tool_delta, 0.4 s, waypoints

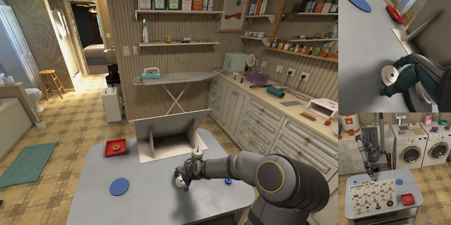R 61 665 459, 0 100 0, -55 0 83, 70, tips 13 -2 104, 18 80 105, 4 81 106. Base. Camera 1538, 0 51 86, 100 0 0

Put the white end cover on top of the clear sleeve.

R500500500500500500476t500514500i500487500m500488500 B500500500
